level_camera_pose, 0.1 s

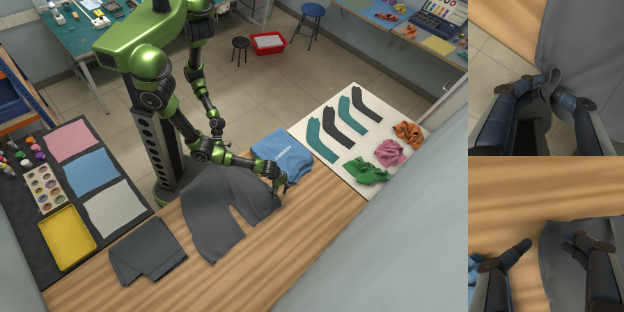R 347 1306 586, 18 90 -39, -82 -8 -57, 44, tips 0 -31 145, 12 30 146, -12 31 146. L 24 1357 838, 30 91 -29, -33 -19 -93, 0, tips 0 3 141, 12 -9 145, -12 -9 145. Base. Camera 2160, 6 84 54, 100 -7 0
R587827396518590461418492443044t500500500i500500500m500500500 L506839459530591471467481407000t500500500i500500500m500500500 B500500500

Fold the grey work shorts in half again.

R587831396514590460417489445043t500500501i500499500m500499500 Lt500486492i500515493m500513494
